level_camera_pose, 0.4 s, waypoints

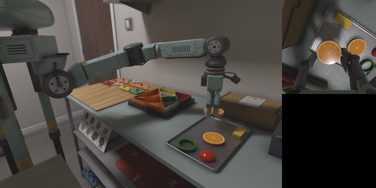R 268 293 603, 0 100 0, -34 0 -94, 70. Base. Camera 369, -2 33 94, 100 6 0
R567573401500600500466500406070 B500500500

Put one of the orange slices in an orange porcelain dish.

R541570423500600500507500400069
